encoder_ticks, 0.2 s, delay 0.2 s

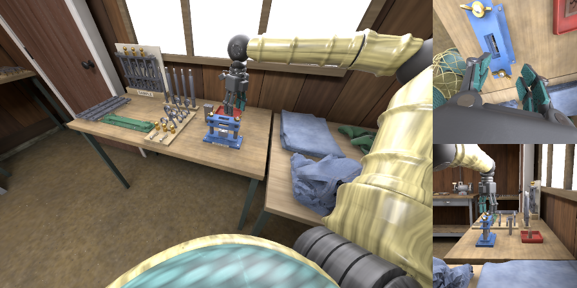R joints 139 57 53 111 -64 -88 29, 651 -326 191, 0 0 -100, 28 -96 0, 62. Torso joints 458. Base. Head -21 42. Camera 127 -31 513, 69 -27 -67, -37 -93 0
3633,2693,2649,3307,1315,1049,2372,62,458,0,0,2048,1804,2530

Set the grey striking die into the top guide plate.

3547,2590,2686,3154,1323,1064,2148,54,458,0,0,2048,1804,2530
